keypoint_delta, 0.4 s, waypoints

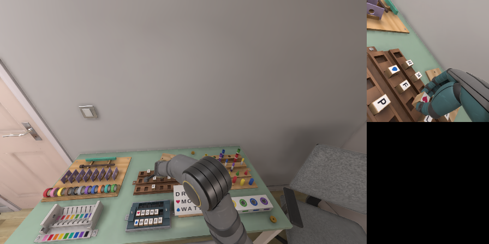R -133 651 446, 1 100 0, -25 0 97, 17, tips 13 24 104, 17 53 106, 4 54 105. Base. Camera 723, 0 53 85, 100 0 0

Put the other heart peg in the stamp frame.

R499498468509500521493500476t502519493i500486495m500494498 B500500500
